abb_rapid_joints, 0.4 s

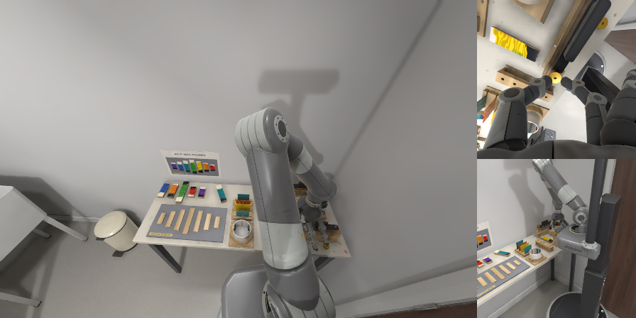R joints -19 40 -62 135 48 47 63, 358 -219 154, 0 0 -100, -97 -26 0, 16, tips 0 -20 176, 30 125 157, 0 18 178, -30 124 157. Torso joints 867. Base. Camera 23 146 922, 73 -10 -67, -13 -99 0
MoveAbsJ [-18.6,40.1,-61.6,135.3,48.2,47.4,63.0], vmax, fine, tool0;
g_MoveTo 15.5;
Set_thumb [0.0,-20.4,175.7];
Set_index [30.3,124.7,157.0];
Set_middle [0.0,18.4,178.1];
Set_ring [-30.3,124.3,157.2];
Set_torso [866.6];
Set_base [0.0,0.0,0.0];

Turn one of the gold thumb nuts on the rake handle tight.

MoveAbsJ [-15.1,39.1,-57.1,135.2,48.8,43.8,52.4], vmax, fine, tool0;
g_MoveTo 15.4;
Set_thumb [0.0,-20.5,175.5];
Set_index [30.3,124.8,157.2];
Set_middle [0.0,18.7,178.1];
Set_ring [-30.3,124.5,157.1];
